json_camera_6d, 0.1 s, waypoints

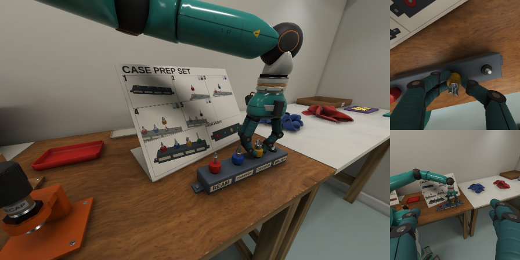R 298 -131 -191, -19 -3 98, 98 -4 19, 126, tips 0 -75 146, 12 74 147, -12 74 147. L 168 49 348, 0 92 38, 99 -6 13, 16, tips 0 17 145, 12 -15 146, -12 -17 146. Head 41 22. Camera 236, 0 -92 -38
{"right": {"position": [0.298, -0.131, -0.191], "rotation": [-0.034, -0.999, -0.035, 0.981, -0.040, 0.187], "gripper": 0.126, "thumb": [0.000, -0.075, 0.146], "index": [0.012, 0.074, 0.147], "middle": [-0.012, 0.074, 0.147]}, "left": {"position": [0.168, 0.049, 0.348], "rotation": [-0.145, -0.379, 0.914, 0.989, -0.059, 0.133], "gripper": 0.016, "thumb": [0.000, 0.017, 0.145], "index": [0.012, -0.015, 0.146], "middle": [-0.012, -0.017, 0.146]}, "head": [0.708, 0.391]}

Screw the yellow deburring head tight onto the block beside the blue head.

{"right": {"position": [0.297, -0.131, -0.191], "rotation": [-0.034, -0.999, -0.035, 0.982, -0.040, 0.187], "gripper": 0.126, "thumb": [0.000, -0.075, 0.146], "index": [0.012, 0.074, 0.147], "middle": [-0.012, 0.074, 0.147]}, "left": {"position": [0.167, 0.049, 0.346], "rotation": [0.522, -0.328, 0.787, 0.853, 0.194, -0.485], "gripper": 0.001, "thumb": [0.000, 0.000, 0.138], "index": [0.012, -0.006, 0.142], "middle": [-0.012, -0.007, 0.142]}, "head": [0.697, 0.387]}
